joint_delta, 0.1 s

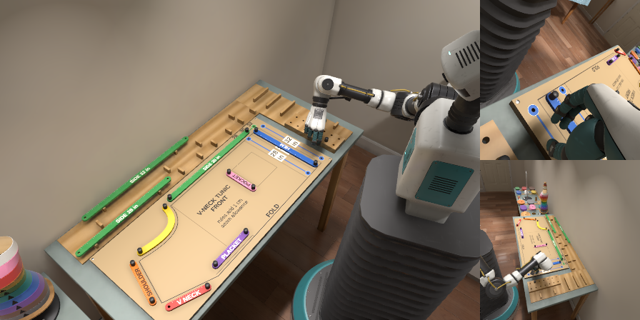R joints 4 47 100 87 -97 -81, 349 -345 60, 0 4 -100, -9 100 4, 20, tips 15 29 124, 24 65 125, 6 65 125, -10 40 66, -21 39 60. Torso joints 405. Base. Camera 255 862 1248, 22 -63 -75, -94 -33 0

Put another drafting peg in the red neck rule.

R465576467567509417499t500500500i500499500m500499500r500500499l500500500
